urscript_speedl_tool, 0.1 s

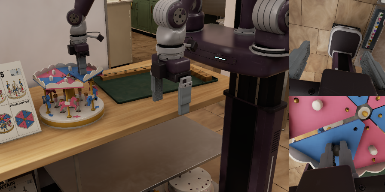R -266 454 1321, 1 100 1, -44 0 90, 13. L 58 359 784, 0 100 0, -58 0 81, 94. Base. Camera 1466, -1 40 92, 100 2 0

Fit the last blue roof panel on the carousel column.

speedl(in_tool([0.004, -0.008, 0.011, -0.01, 0.06, 0.00]), a=5) # right
rq_move(237) # right
speedl(in_tool([0.000, 0.000, 0.000, 0.00, 0.00, 0.00]), a=5) # left
rq_move(0) # left
set_base([0.000, 0.000, 0.00])
